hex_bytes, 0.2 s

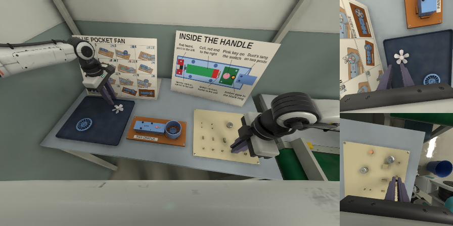R 260 452 142, 0 100 0, -14 0 -99, 7. L -304 450 401, 0 100 0, -14 0 -99, 28. Base. Head 0 55. Camera 493, 0 82 57, 100 0 0

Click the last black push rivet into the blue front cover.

6987D2751800800800FF5800800800800800800C8C800800800800800
